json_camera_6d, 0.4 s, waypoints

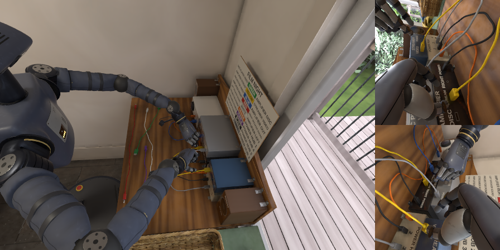R 29 180 821, 57 52 64, -3 -76 65, 16, tips 15 25 124, 15 69 126, 7 44 74, -10 40 66, -22 39 60. L 42 92 989, 57 54 62, -18 -65 74, 18, tips 15 -25 124, 15 -71 125, 7 -44 74, -10 -41 65, -22 -40 59. Base. Camera 870, 9 -67 -74
{"right": {"position": [0.029, 0.180, 0.821], "rotation": [-0.823, 0.390, 0.413, -0.035, -0.760, 0.649], "gripper": 0.016, "thumb": [0.015, 0.025, 0.124], "index": [0.015, 0.069, 0.126], "middle": [0.007, 0.044, 0.074], "ring": [-0.010, 0.040, 0.066], "little": [-0.022, 0.039, 0.060]}, "left": {"position": [0.042, 0.092, 0.989], "rotation": [-0.803, 0.530, 0.271, -0.180, -0.651, 0.738], "gripper": 0.018, "thumb": [0.015, -0.025, 0.124], "index": [0.015, -0.071, 0.125], "middle": [0.007, -0.044, 0.074], "ring": [-0.010, -0.041, 0.065], "little": [-0.022, -0.040, 0.059]}, "base": [0.000, 0.000, 0.000]}

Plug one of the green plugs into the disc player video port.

{"right": {"position": [-0.020, 0.155, 0.821], "rotation": [-0.754, 0.152, 0.639, 0.386, -0.683, 0.620], "gripper": 0.016, "thumb": [0.015, 0.024, 0.124], "index": [0.015, 0.069, 0.125], "middle": [0.006, 0.044, 0.074], "ring": [-0.010, 0.040, 0.066], "little": [-0.021, 0.039, 0.060]}, "left": {"position": [0.031, 0.007, 0.966], "rotation": [-0.805, 0.529, 0.271, -0.179, -0.650, 0.738], "gripper": 0.015, "thumb": [0.015, -0.026, 0.124], "index": [0.015, -0.068, 0.125], "middle": [0.007, -0.044, 0.074], "ring": [-0.010, -0.040, 0.066], "little": [-0.021, -0.039, 0.060]}, "base": [0.000, 0.000, 0.000]}
